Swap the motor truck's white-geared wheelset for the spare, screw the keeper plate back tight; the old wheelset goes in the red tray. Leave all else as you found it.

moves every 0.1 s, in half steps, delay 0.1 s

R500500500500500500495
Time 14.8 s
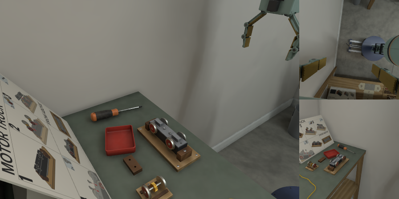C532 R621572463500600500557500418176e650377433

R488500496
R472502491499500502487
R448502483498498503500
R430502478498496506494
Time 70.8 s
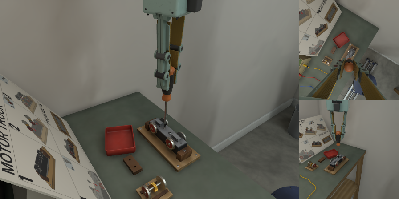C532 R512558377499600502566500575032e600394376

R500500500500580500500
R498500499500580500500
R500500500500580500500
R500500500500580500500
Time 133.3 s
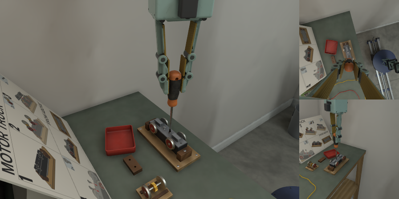C532 R515559371500600502596499527032e601393373

R500506500498414499500
R500506500501414498500
R500506500501414498500
R501506498500416500500
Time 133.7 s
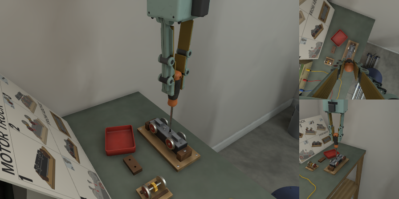C532 R515559372500600502562499578032e601393373

R500506500500436500500
R500506500500468500500
hold
hold
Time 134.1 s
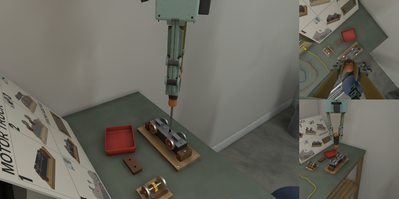C532 R515559372500600502523498597032e601393373

R498506499500498500500
R498504499
R500498500
R500496500499516502500
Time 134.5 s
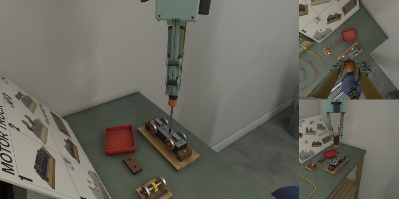C532 R515559371500600502522498597032e601393373

R500496500500550500500
R499498502500574500500
R500500500500580500500
R500500500500580500500
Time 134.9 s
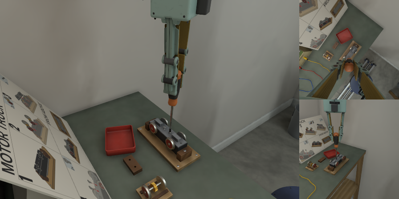C532 R515558372500600502552499585032e601393373

R500500500500580500500
R500500500500582500500
R500500500500584500500
R500500500500584500500
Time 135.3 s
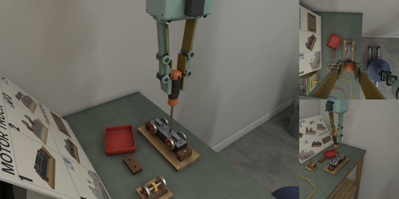C532 R515558372501600501592499540032e601393373

R500500500500584500500
R500500500498582499500
R500500500498582499500
R500500500498584499500
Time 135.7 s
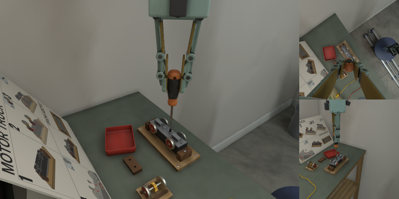C532 R515558372501600501598499479032e601393373

R501500498500584500500
R501500498497584501500
R501500498497584501500
R500502500497584501500
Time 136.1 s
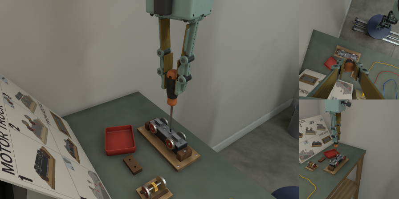C532 R515558372501600500567500425032e601393373

R500502500498584499500
R500500500497584498500
R501500498497582498500
R501500498498582499500
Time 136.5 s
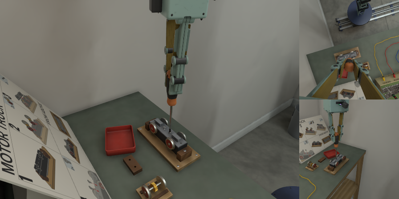C532 R515558372500600500510500400032e601393374

R501502498498582499500
R500502500497580501500
R500502500497580501500
R498502499497580501500
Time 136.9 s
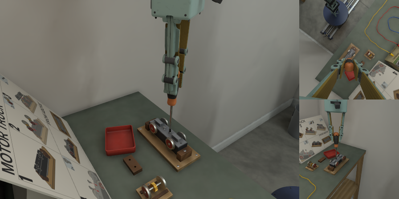C532 R516558372499600500451499413031e602393374

R498500499497580501500
R500500500497582501500
R500500500497582501500
R501502498499580502500
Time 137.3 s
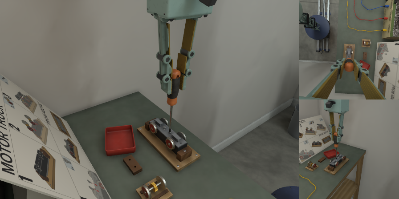C532 R515558372499600500410499457031e602393374

R498502499499580502500
R498500499499580502500
R498500499497580501500
R500504500499560502500
